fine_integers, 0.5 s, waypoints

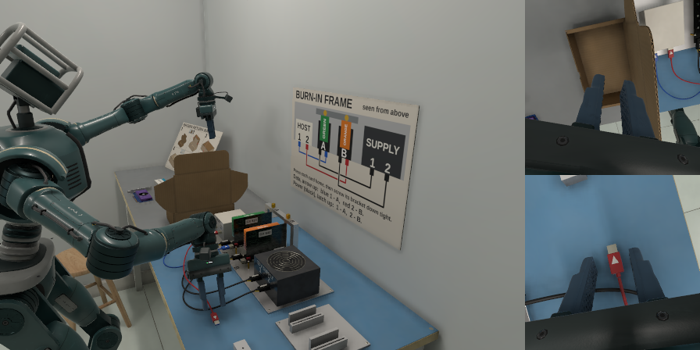R 451 -364 50, 1 -47 -88, -100 -3 1, 36. L 599 241 367, 10 -5 -99, -34 -94 1, 19. Base. Camera 284 -1175 669, 33 89 -31, 94 -35 0
45076,-36360,5032,19768,-19163,4912,3563,59899,24100,36681,30614,-5439,1714,1876,0,0,0

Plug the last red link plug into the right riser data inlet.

45098,-36227,1841,20262,-18715,5019,2663,59953,24085,36740,30581,-5302,1634,1876,44,49,6
